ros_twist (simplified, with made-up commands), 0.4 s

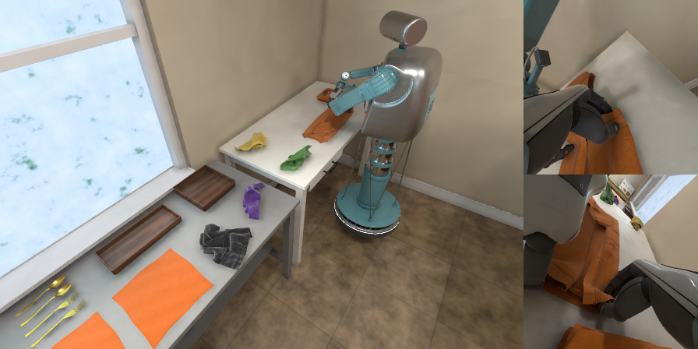R 464 -224 816, 0 1 -100, 28 96 1, 18, tips 15 30 124, 21 62 124, 4 64 125. L 333 -218 815, 0 0 -100, -30 95 0, 3, tips 15 -41 121, 21 -57 123, 4 -61 124. Base. Camera -271 1543 1759, 48 -59 -65, -79 -61 -4

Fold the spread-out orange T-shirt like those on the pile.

right_twist: {linear: {x: 0.000, y: 0.000, z: 0.000}, angular: {x: 0.00, y: 0.00, z: 0.00}}
right_gripper: {position: 0.000}
right_thumb: {thumb_x: 0.005, thumb_y: 0.060, thumb_z: -0.021}
right_index: {index_x: -0.001, index_y: -0.040, index_z: -0.012}
right_middle: {middle_x: 0.000, middle_y: -0.019, middle_z: -0.007}
left_twist: {linear: {x: 0.000, y: 0.000, z: 0.000}, angular: {x: 0.00, y: 0.00, z: 0.00}}
left_gripper: {position: 0.000}
left_thumb: {thumb_x: 0.001, thumb_y: -0.001, thumb_z: 0.002}
left_index: {index_x: -0.002, index_y: 0.003, index_z: 0.001}
left_middle: {middle_x: 0.000, middle_y: 0.006, middle_z: -0.001}
cmd_vel: {linear: {x: 0.000, y: 0.000}, angular: {z: 0.000}}
